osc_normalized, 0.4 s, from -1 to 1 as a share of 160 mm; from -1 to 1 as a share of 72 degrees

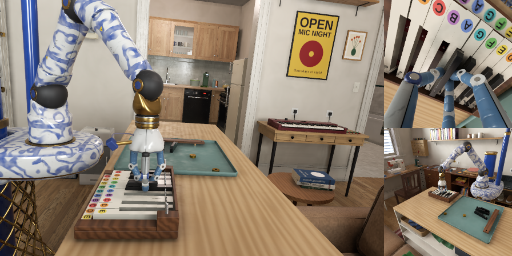R 413 -318 918, 3 -3 -100, 1 100 -3, 9, tips 0 -16 147, 6 8 145, -8 8 144. Base. Camera 431 -933 1209, 14 97 -22, 99 -13 8

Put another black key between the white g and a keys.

[0.000, 0.000, 0.000, 0.000, 0.000, 0.000, 0.81, 0.000, -0.051, 0.018, 0.023, 0.029, 0.008, -0.022, 0.025, 0.008, 0.000, 0.000, 0.000]
